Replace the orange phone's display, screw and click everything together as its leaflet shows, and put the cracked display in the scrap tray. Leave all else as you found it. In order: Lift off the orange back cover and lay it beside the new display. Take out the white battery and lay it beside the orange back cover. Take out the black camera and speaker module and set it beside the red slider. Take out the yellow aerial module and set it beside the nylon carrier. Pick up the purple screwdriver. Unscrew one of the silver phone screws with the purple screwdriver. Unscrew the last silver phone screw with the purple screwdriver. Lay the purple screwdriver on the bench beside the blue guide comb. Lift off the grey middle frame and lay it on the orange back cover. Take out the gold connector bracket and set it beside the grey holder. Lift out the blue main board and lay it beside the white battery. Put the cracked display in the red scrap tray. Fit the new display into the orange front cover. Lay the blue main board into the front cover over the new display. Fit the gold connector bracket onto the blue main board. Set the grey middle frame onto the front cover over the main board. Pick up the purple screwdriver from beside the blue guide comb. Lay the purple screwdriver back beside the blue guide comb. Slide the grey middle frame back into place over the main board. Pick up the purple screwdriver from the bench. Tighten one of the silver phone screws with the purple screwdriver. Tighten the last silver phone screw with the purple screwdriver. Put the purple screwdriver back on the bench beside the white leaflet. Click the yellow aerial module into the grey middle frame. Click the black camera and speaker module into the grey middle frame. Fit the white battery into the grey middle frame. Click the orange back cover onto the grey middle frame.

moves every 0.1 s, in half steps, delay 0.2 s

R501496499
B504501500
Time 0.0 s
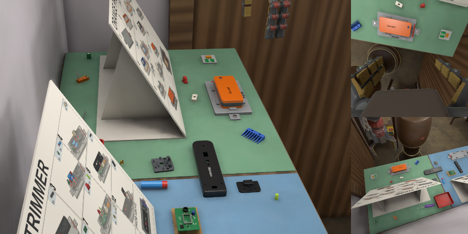C533 R554617535500600500468500595132e613472491

B512502500
B523503500
R499498496 B530505500
B532505500
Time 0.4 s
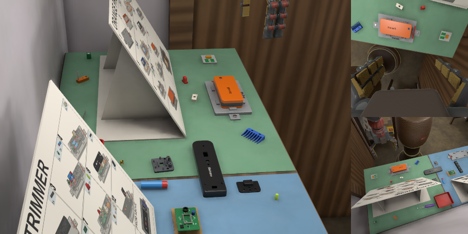C533 R550616533499600500468500595132e608472488

B528505500
B519503500
hold
hold
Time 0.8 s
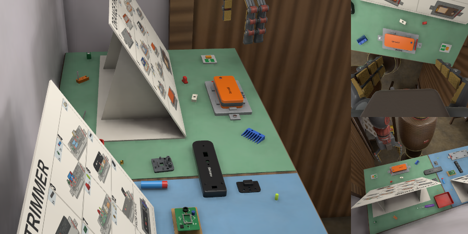C533 R539617527500600500468500595132e599472483

hold
hold
hold
hold
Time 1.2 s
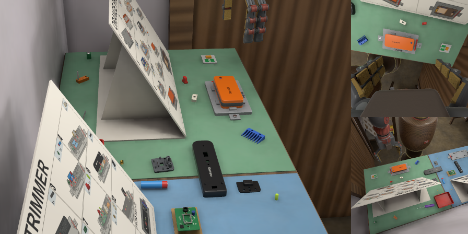C533 R541616528500600500468500595132e599472483

hold
hold
hold
hold
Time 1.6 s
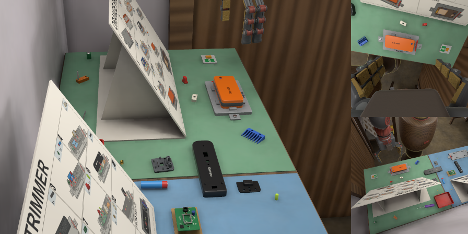C533 R540616527500600500468500595132e599472483

R464496465500516500500
R429496435500532500500
R422498428500534500500
R443500447500526500500
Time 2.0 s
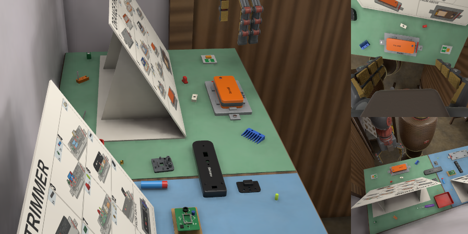C533 R533616522500600500478500598132e595473480

R469504471499514501500
R490506487499506501500
R501506496
hold
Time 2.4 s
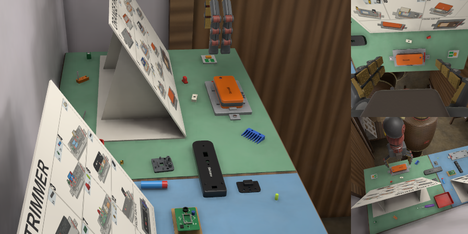C533 R525618514500600500490500600132e590475478

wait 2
R501496499
hold
R504492499
hold
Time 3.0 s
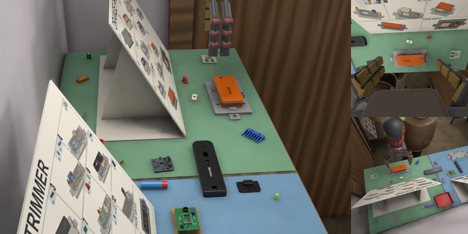C533 R524618514500600500490500600132e590475478

hold
hold
hold
R520530500
R537564504
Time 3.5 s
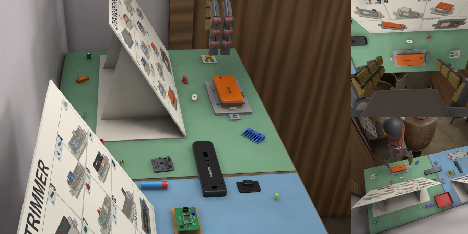C533 R525618514500600500490500600132e590475478

R551586504
R547580505
R537576501
R525568500
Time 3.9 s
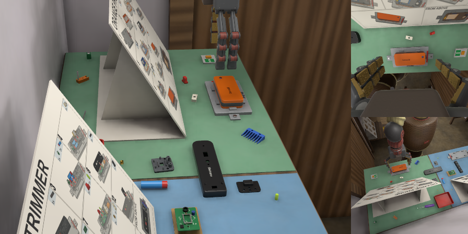C533 R531631515500600500490500600132e587480482

R513546499
R506522500
hold
hold
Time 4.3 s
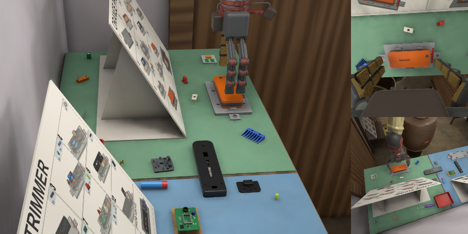C533 R535643515500600500490500600132e583486486

hold
hold
R501504499500498500500
R501512499
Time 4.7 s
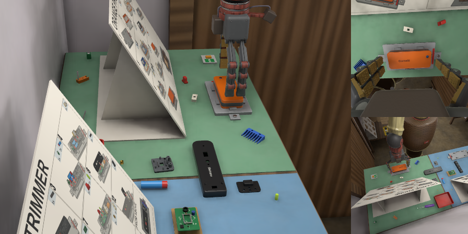C533 R535644515500600500490500600132e583486486

R503518497
R501516499
R501512499
R501506499
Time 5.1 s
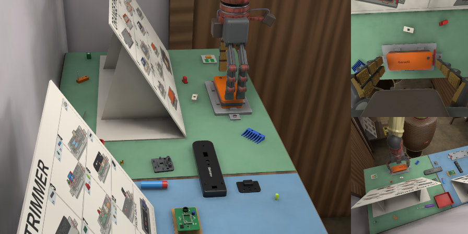C533 R535647515500600500489500599132e581488487

hold
hold
R504496499500500500480
hold
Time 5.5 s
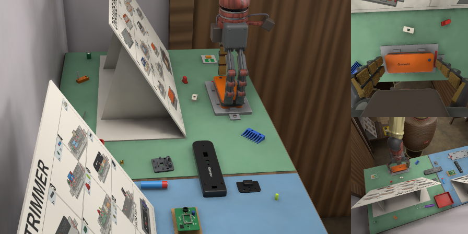C533 R535649515500600500489500599132e581489487

hold
hold
hold
hold
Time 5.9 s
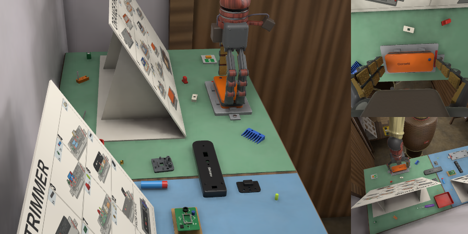C533 R535649515500600500489500599129e581489487

hold
hold
hold
hold
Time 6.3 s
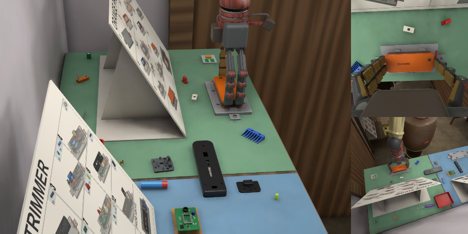C533 R535648515500600500489500599121e581489487

hold
hold
R501498499500496500500
R501498499500490500500
R501498499500486500500
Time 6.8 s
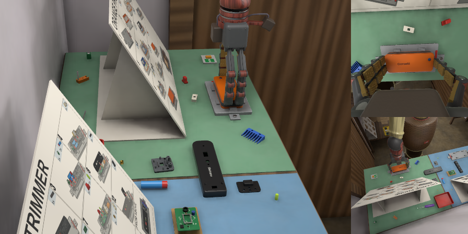C533 R535648515500600500489500599121e581489487

R501498499500484500500
R501494499
R501490499
R501488499
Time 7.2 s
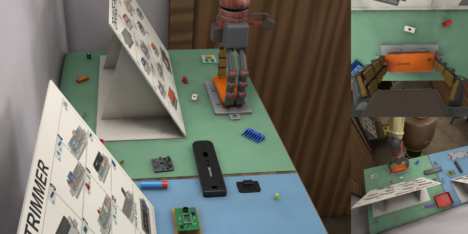C533 R535648515500600500486500599121e581489487

R501484499
hold
hold
R501480499500494500500
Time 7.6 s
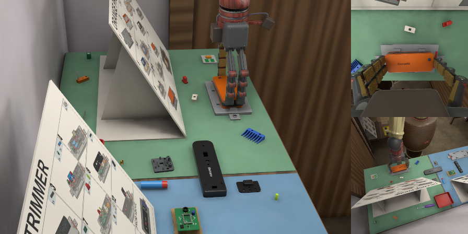C533 R535648515501600500486500599121e581489487

R501474499500500500500
R504470499500506500500
R504476499500512500500
R500482500
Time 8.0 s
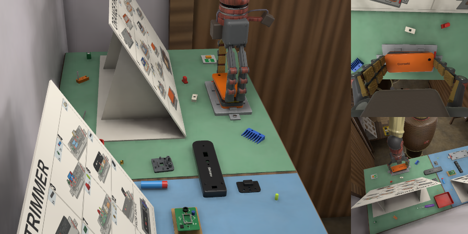C533 R535645515500600500485500599121e583486486

hold
hold
hold
hold
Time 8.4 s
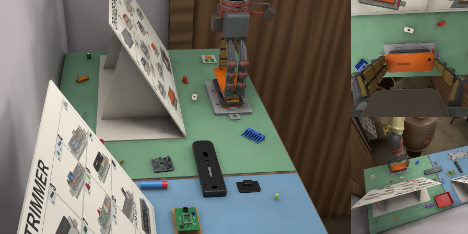C533 R535642515500600500489500599121e584485485

R509478527
R513464557
R517466587
R522486598
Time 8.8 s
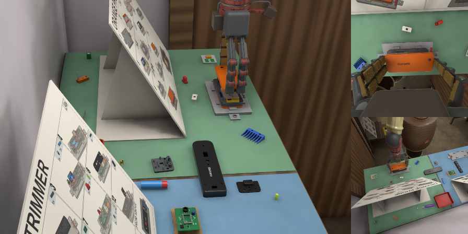C533 R536639520500600500489500599121e586484487

R521498605
R519498604
R521498602
R521500599
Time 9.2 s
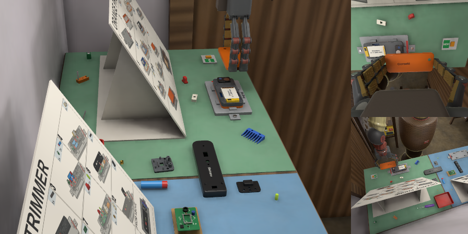C533 R540638541500600499489501599121e589487498

R517520578
R512546553
R507566521
R503568506501500501500
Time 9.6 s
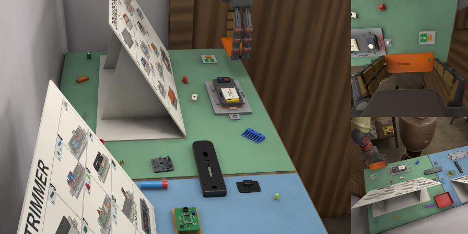C533 R543642558501600499489501599121e589494508

R503550497
R503526497
R501508499
R501504499501500501510
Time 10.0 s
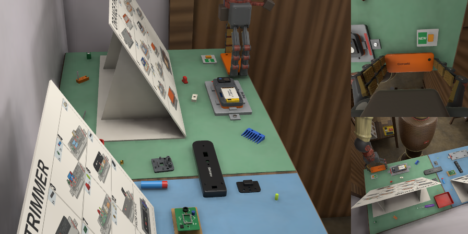C533 R544653559500600500489500599121e586500512

R501502499
R501500499500500500500
hold
hold
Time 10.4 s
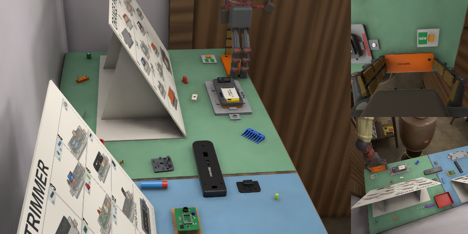C533 R544654559500600500489500599122e586501512

hold
hold
hold
R503466497
R503436497500500500460
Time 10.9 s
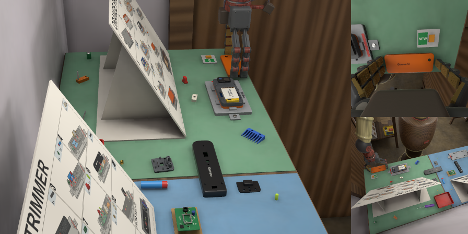C533 R543655559500600500489500599131e586501512

R499412490501492501460
R499418476500480500460
R494444453500454500500
R490476429499432499460
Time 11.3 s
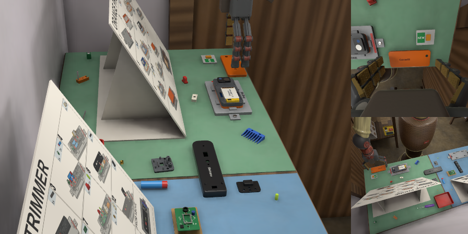C533 R543643557499600501486499599129e590491506

R489498414499418499460
R488498412499416499460
R490498412497416500460
R490496412497416500460
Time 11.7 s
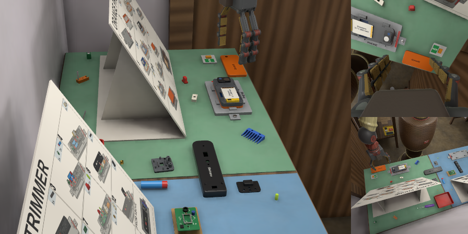C533 R541638546500600501448499585102e590488499

R489496414499416501460
R487496412499416501467
R489498411499416501500
R490500418499422501500
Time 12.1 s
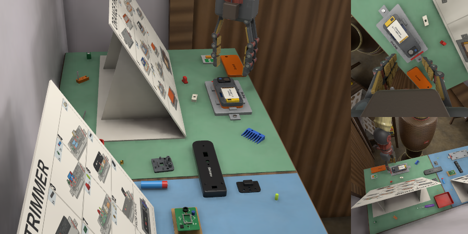C533 R538638526500600501406500534061e588484488

R494502448499450501500
R499506479497480500500
hold
hold
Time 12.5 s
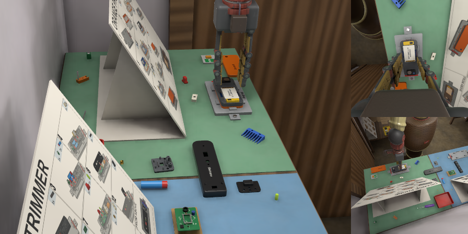C533 R536639512500600501400500491041e586482482

hold
hold
hold
hold
